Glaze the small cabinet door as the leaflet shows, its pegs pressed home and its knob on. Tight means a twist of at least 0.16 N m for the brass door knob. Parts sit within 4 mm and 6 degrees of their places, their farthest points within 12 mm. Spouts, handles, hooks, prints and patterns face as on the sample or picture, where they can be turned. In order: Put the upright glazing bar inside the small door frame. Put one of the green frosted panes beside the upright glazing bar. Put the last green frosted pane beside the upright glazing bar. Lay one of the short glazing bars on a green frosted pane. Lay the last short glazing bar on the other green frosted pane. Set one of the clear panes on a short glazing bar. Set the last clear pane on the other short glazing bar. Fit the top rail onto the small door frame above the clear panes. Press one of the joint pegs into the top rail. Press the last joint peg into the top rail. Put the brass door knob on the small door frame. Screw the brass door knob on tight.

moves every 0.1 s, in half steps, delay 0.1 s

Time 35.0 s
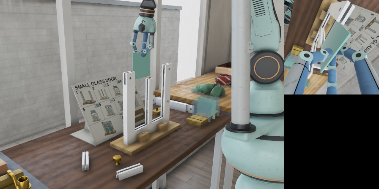C516 R503535515490599509424486563006t500494645i511508647m489508647e591450491

R500510498
R502512502
R502512504
R500512502
R500512500
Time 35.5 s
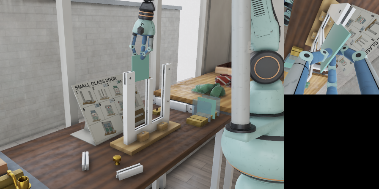C516 R503539514490599509424486563006t500494645i511508647m489508647e590450491

R500508498
hold
hold
hold
R500518500
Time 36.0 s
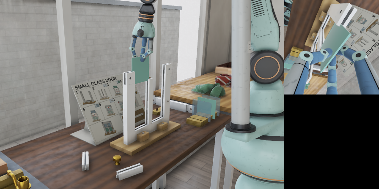C516 R502540514490599509424486563006t500494645i511508647m489508647e590450491

R500540500498500498500
R498560502492500490500
R496574502486500482500
R496580502488500484500
R498578502492500490500
